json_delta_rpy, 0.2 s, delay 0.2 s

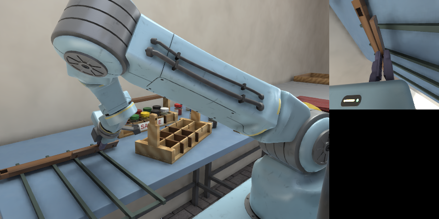R 567 167 74, 64 -3 -77, -77 4 -64, 5. Base. Camera -94 486 383, 72 -64 -26, -67 -75 0

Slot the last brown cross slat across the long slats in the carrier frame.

{"arm": {"position": {"x": 0.2, "y": -0.2, "z": 52.1}, "grip": 0.00}}
